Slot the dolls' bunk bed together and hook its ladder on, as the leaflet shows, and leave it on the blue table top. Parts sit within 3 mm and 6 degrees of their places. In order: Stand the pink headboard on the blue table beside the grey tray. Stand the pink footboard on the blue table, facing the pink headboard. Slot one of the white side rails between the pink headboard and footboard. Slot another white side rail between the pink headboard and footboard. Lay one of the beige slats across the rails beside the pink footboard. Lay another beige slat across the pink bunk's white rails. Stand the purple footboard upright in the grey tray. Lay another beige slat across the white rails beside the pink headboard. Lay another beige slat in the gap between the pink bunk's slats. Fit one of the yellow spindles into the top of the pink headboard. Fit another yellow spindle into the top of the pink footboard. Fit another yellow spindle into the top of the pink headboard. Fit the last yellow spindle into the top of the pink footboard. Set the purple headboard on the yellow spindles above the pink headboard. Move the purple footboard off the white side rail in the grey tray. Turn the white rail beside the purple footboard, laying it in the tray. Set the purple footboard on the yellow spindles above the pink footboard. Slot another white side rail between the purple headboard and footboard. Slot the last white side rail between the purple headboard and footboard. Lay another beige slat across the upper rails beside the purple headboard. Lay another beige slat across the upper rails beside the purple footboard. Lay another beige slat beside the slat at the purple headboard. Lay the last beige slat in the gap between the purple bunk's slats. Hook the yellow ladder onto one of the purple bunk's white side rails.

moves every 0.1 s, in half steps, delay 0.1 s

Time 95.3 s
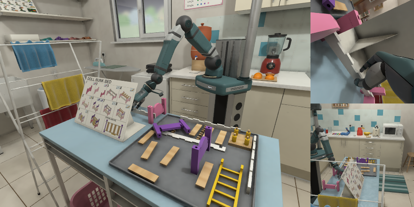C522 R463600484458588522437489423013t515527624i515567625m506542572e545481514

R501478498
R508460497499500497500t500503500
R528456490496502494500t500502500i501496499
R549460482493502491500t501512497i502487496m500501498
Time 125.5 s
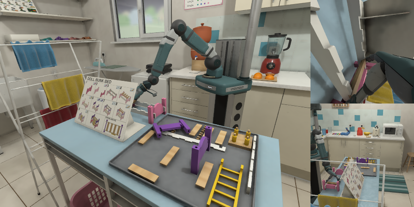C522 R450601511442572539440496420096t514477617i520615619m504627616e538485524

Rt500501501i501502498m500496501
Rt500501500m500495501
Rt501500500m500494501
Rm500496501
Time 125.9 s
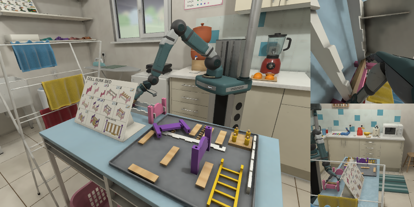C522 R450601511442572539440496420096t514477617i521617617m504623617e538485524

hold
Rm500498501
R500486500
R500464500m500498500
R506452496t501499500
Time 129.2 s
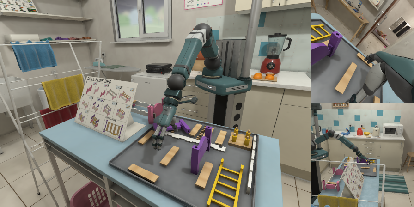C522 R508596386503600498442500419096t516476617i521617617m504618618e561495477

R503548488
R501532498
hold
hold
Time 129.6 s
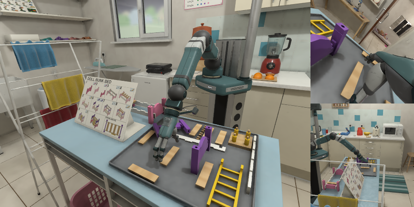C522 R509605383504600497441500419096t516476617i521617617m504618618e560503472

hold
hold
R500516500
R500532500
R500532500
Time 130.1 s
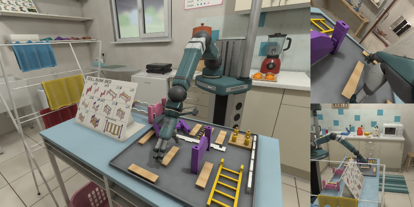C522 R509607384504600497441500419096t516476617i521617617m504618618e560504472

R500522500
R500512500
hold
hold
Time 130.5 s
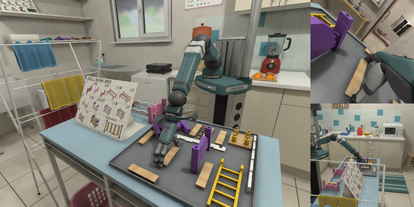C522 R509612383504600497441500419096t516476617i521617617m504618618e559507471

hold
Rt500503501i500495503m500496503
Rt500505503
Ri500495503m500496503
Ri500497502m500496502
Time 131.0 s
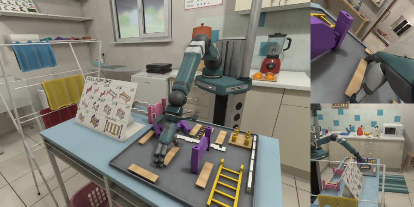C522 R509612383504600497441500419096t515479618i521614619m504615620e559507471

Rt500501500i500499501m500499500
Rt500505501i500496501m500499500
Rt500508502i500494502m500498500
Rt500507502
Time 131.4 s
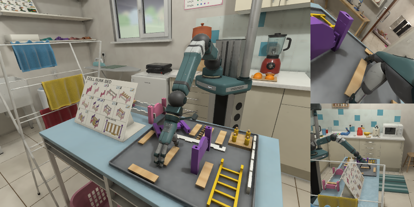C522 R509612383503600497441499419096t515481619i521613620m504614621e559507471

Rt500507503i500493503m500496502
Rm500496501
Rt501507502i499492503
R502502501503500499500t501508502i499492503m500506498
Rm500506498
Ri500491503m501506498
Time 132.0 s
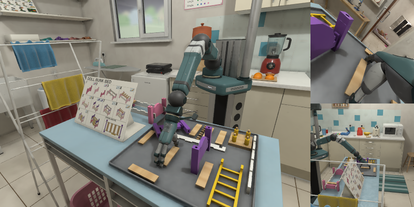C522 R509611383504600497441500419096t516483619i521614620m504615620e559507471

R500500500t499506502m500506498
Ri500490504m500506498
Rm500506498
Rm500505498
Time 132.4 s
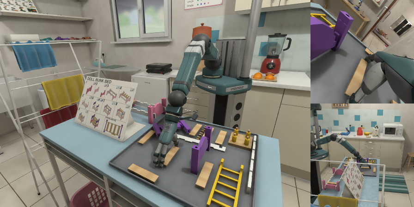C522 R509611383504600497441500419096t515482619i521613620m504623618e559507471

hold
hold
hold
R500478500
R500454504
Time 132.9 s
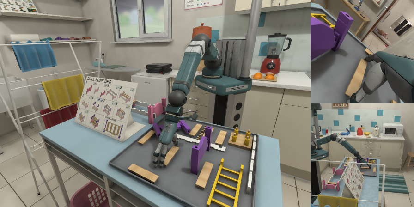C522 R509611383504600497441500419096t514481619i521613620m504627616e559507471

R499444517501498503500
R498450536500498504500
R497456564501498507500
R498460586502496510500
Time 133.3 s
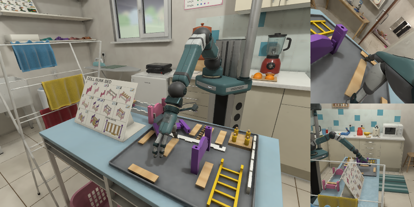C522 R509601387502600498442499419096t514481619i521613621m504627616e561498475

R499462595502496510500
R495464598504496510500
R494464600504496510500
R492466601504498510500
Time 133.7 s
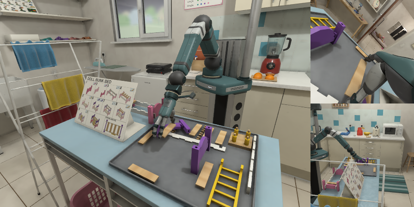C522 R508593407494600499444496417096t514481619i521612621m504627616e564483487

R490468600504500510500
R486470600505500513500
R481472601505500513500
R477474601508502512500
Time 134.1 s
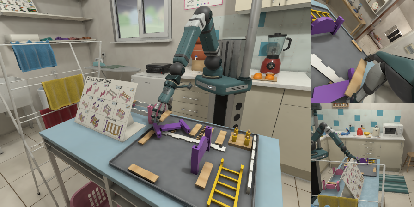C522 R506586429485599501446492416096t514481619i521612621m504627616e568471500

R472478601508502512500
R468480601507504514500
R461484601509504515500
R458488599512506514500
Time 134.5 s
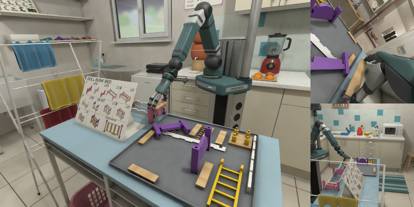C522 R501580450475597506445490417096t514481618i521612621m504627616e571465511

R452494597512506514500
R447496595511506515500
R441500592511506515500
R440506590513506514500
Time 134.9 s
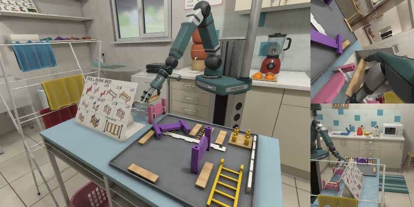C522 R491578471465593514443490419096t514481618i521612621m504627616e571463518

R443518582512506512500
R450532572511506511500
R465550551508504508500
R483560525505502504500
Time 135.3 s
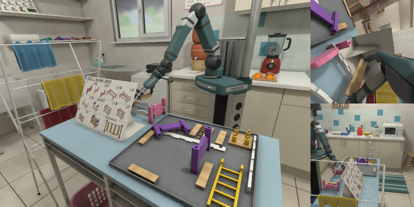C522 R479582488457587523440492421096t514481618i521612621m504627616e564465521

R493554510
R498542504
R499524502
hold
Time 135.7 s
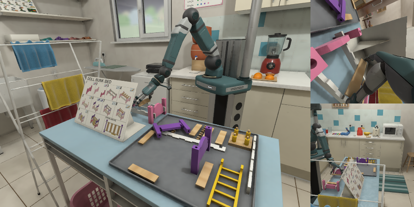C522 R477593492456586525439492421096t514481618i521612621m504627616e555471519

hold
hold
R502506501499500502500
R504512500498500504500
R503514499
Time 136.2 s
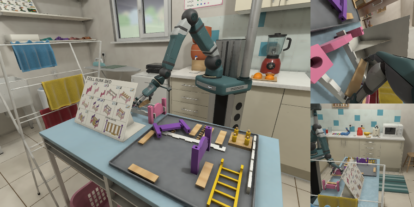C522 R477595492456586525439492421096t514481618i521612621m504627616e554472518

R502512501
R502510501
R502506501
R499502502501500498500
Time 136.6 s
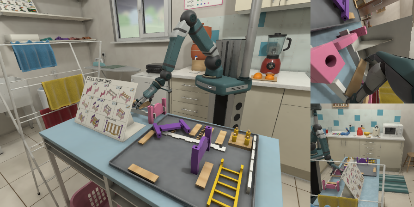C522 R477598492455586524440491421096t514481618i521612621m504627616e552474518

R499502502502500496500
hold
R500500500501500498500
R500500500501500498500
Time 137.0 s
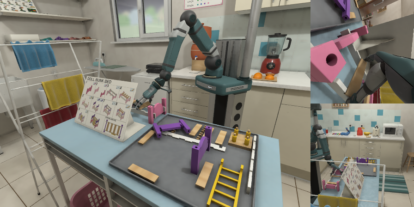C522 R477598492456586525439492421096t514481619i521613621m504627616e552474518

R500502500502500496500
hold
R500502500499500497500
R500502500499500497500
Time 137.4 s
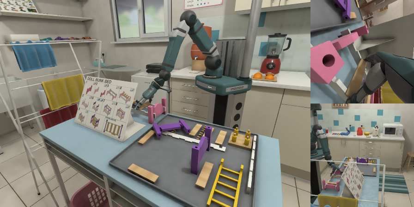C522 R477599492458587526439494421096t514481619i521613621m504627616e552474518

R501502498501500498500
R501504498501500498500
R501508498
R498510499
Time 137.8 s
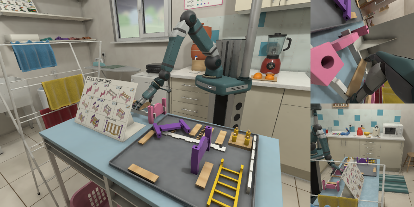C522 R478599492459588526439495421096t514481619i521613620m504627616e551474517

R498508499
R500506500
hold
hold
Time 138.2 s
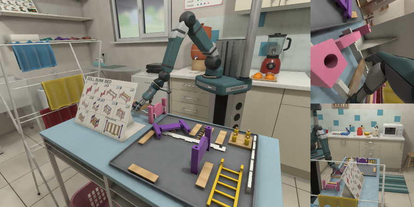C522 R477601491459588526439495421096t513480618i520613620m504628616e550475517

Rt501506502i500494502m500501500
Rt500502501i500498501
Rt500499499i500501499m500501499
Rt498498499i500502499
hold
hold
Rt502500500
Rt502501500i500499500
Rt502502501
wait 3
R500482500
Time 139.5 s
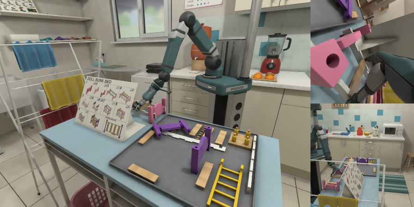C522 R477601492459588526439495421096t513479618i520615619m504628615e550475517

R500466500
R502464501i500502499m500498501
R500472500t501498499i500503498m500495502
R498484499t501497499m500493502
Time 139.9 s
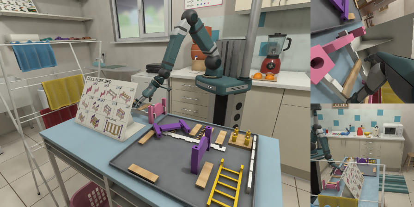C522 R478595492459588526439495421096t514480618i520615619m504628616e554472518

Rm500493502
Rt501498499i501501500
hold
Rt500499499m500499500
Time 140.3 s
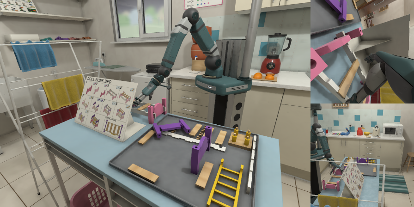C522 R477593491459588526439495421096t515477617i521618617m504619618e555471519

Rt500500501i500498501m500498500
Rt500504503i500494504m500496503
Rt502507505i500491506m500492505
Rt502509505i500490505m500490506
Rt500508503m500491504
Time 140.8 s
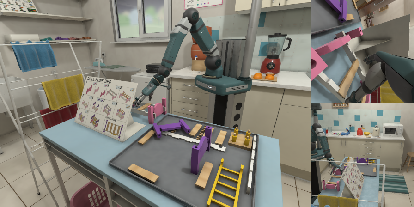C522 R477593491459588526439495421096t516481620i521611622m504613622e555471519

Rt499505502
Ri500499501m500498501
hold
hold
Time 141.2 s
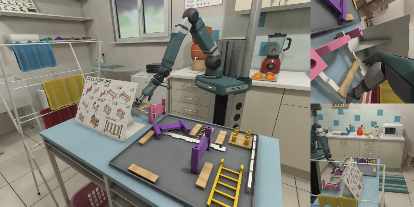C522 R477593491459588526439495421096t515487623i521607624m504606625e555471519

R502490490505494498500t500506501i500491501m500493500
R505478478509488493500t500512501i500485501m500488500
R507468468515482489500t500515501i500486501m500488500
R508464460518478488500t499513500i500488500m500488500
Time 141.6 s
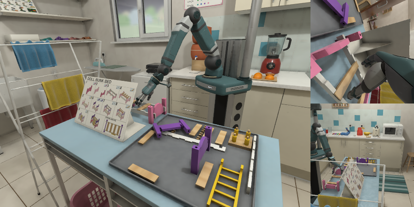C522 R478590489461588528444502417084t516496624i521594625m504597625e557470519

R508460456519476486500t499512500i500488500m500488500
R511460455519474486500t500513500i500489500m500488500
R513462455519474486500t500513500i500488500m500488500
R514468456519474486500t500511500i500488500m500488500
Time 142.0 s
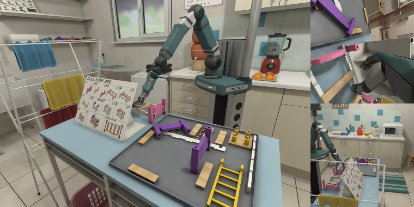C522 R480582479463586534462519410054t515512624i521580626m504583625e563467517

R516472457519474486500t500510500i500495500m500489500
R519478460519474486500t500502500i500496500m500495500
R520484463518474488500t500503500m500496500
R522488464518474488500i500497500m500499500
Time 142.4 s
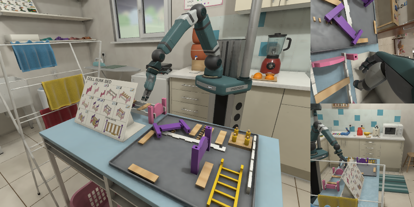C522 R484576471464585539483536408035t515521624i521571626m504571625e564467515

R524490464519474486500t501512498i500491498m500496499
R526492465517472486500t500504499i500497499m500499499
R527496468516472487500t500499500i500502500m500500501
R526500470516472487500m500501501
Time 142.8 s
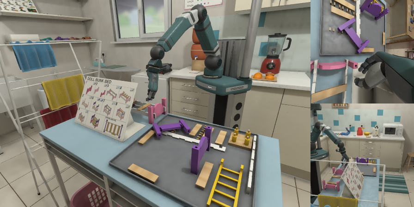C522 R489574464464583543506548413024t515528623i521565624m504569624e564469510

R528500471517472486500
R528502471517474486500
R530504471514474487500
R529506473514472487500
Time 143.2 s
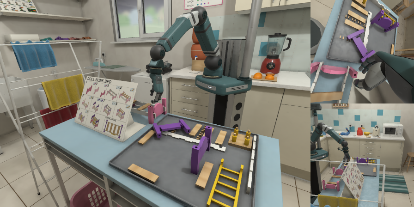C522 R495574457463581545529557423030t515524624i521569625m504570625e562472505

R531506474514472487500
R531508474515472485500
R531510474515472485500
R531512474514472487500
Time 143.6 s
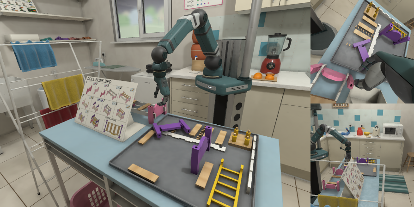C522 R502575452461580546551560439030t515524624i521569625m504570625e561476499

R532512477513472486500
R532512477513472484500
R532514477513472484500
R532514477513472484500
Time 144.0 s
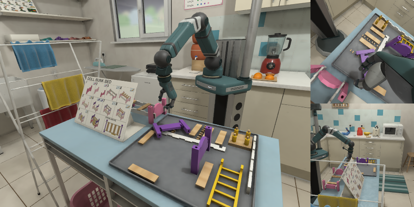C522 R509578446460580546569559458030t515524624i521569625m504570625e560481492

R532514477513472484500
R531516478513472484500
R534518477513472484500
R534516477513474484500
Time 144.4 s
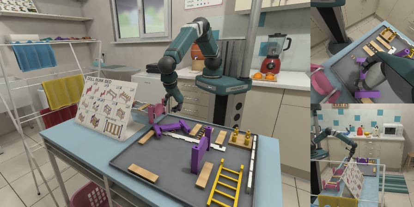C522 R516581441461580545583552480030t515524624i521569625m504570625e560487484

R533516479514474482500
R533518479512474481500
R534518477512472481500
R534516477512474481500
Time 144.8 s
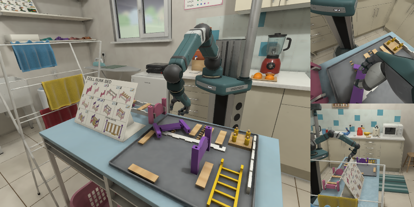C522 R525586435463581545592539506030t515524624i521569625m504570625e561497475

R534518477512474481500
R534518477513474479500
R534520477513476479500
R534522477512476481500
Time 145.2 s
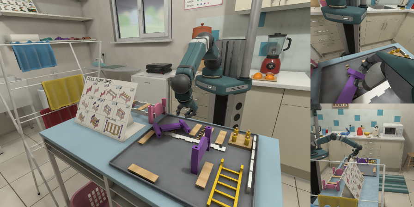C522 R531589430466582546593525525030t515524624i521569625m504570625e563505469

R530526480510478482500
R524530484509482484500
R515532489507490490500
R506532496
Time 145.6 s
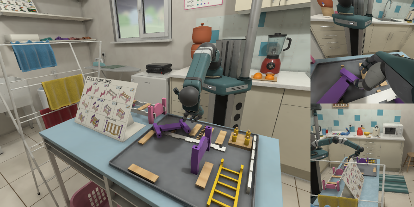C522 R538596426469583547591510541030t515524624i521569625m504570625e565520462

R500520500
R500508500500500500500
R500502500
hold
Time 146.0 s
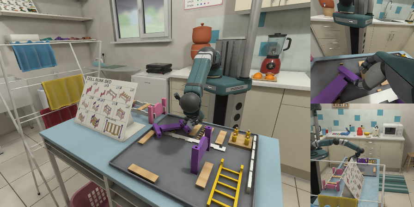C522 R538599426470583548591510541030t515524624i521569625m504570625e565523462

hold
hold
R493510506
R489520511498502499500
R490524513
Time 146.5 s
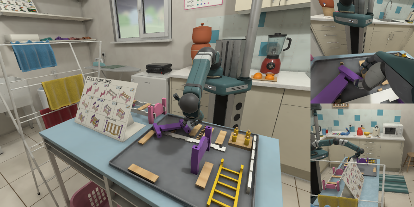C522 R537601427470583547591510541030t515524624i521569625m504570625e564523462

R492522514498502499500
R493518510
R495512507
R498508506
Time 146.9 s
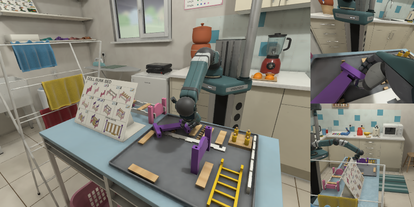C522 R535605429471583547591510540030t515524624i521569625m504570625e563523462

hold
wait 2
Rt500505500i500496500m500495500
hold
Ri500496500m500495500
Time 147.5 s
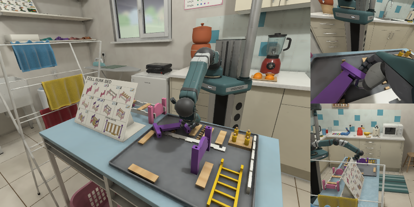C522 R535605430471583547591509539029t515525624i521569625m504569626e563523463

Rt500504500i500496500m500494500
Ri500496500m500495500
Rt500503500i500501500m500494500
Rt500503499i500498499m500499499
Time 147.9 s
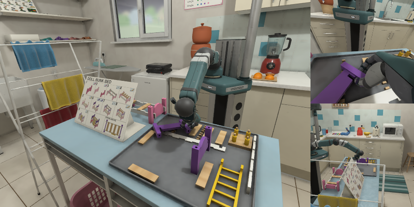C522 R535605430471583547591509539018t515529624i521564625m504562626e563523463

Rt501510497i500494498m500497498
Rt502517495i499489497m500495497
Rt501517494m500494497
Rt501517495i499490497m500493497
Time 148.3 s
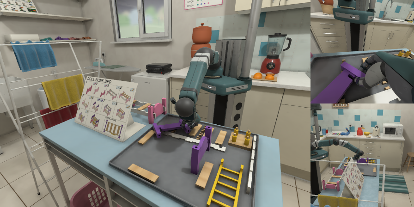C522 R535605430471583547591509539016t515531624i521563625m504561625e563523463

Ri500489497
R500500500500500500500
hold
hold
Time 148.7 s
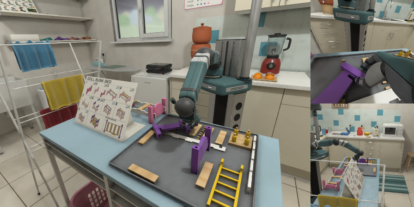C522 R535605430471583547591509539015t515531624i521562625m504561625e563524463

Rt503517494i499491497
Rt503517495
hold
Ri500491497
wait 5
R500484500
R500468500
R500462500
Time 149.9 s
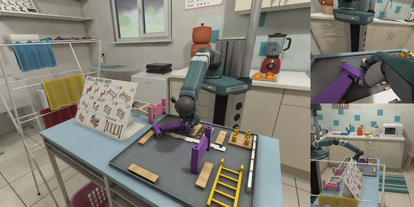C522 R535603430471583547591509540015t516531624i521562625m504561625e563523463

R500464500
R500464500
R502470501
R501482498
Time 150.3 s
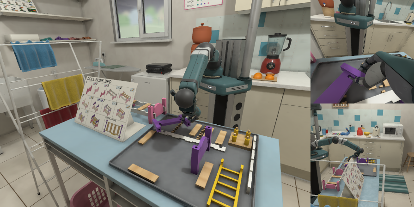C522 R535595430471584547591509540015t516531624i521562625m504561625e563518464

R501494498
hold
hold
R501496498495502507500
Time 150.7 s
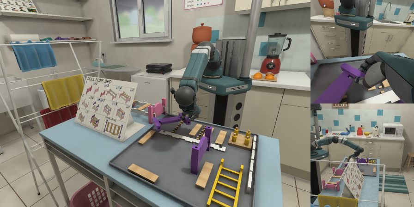C522 R535594430471584547591509539015t516531624i521562625m504561625e563516464

R498492495490506513500
R497486492484510517500
R493484491481512520500
R494484489478512521500
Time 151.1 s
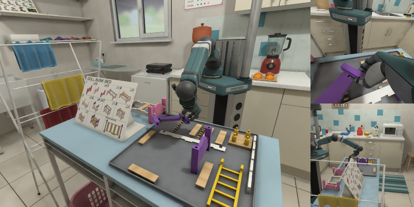C522 R534592428464584540592524531015t516531624i521562625m504561625e565507467

R494484489477514523500
R494482489475516522500
R492484488476514520500
R492484488476514520500
